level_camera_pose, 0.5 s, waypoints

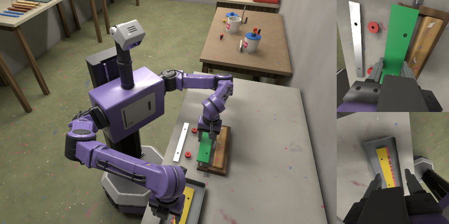R 4 736 285, 0 100 0, -95 0 33, 64. L 183 812 648, 0 100 0, 97 0 -26, 49. Base. Camera 871, 1 70 71, 100 -1 0
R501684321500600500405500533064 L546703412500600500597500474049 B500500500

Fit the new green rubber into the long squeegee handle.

R501684321500600500405500532064 L546707412500600500597500474039
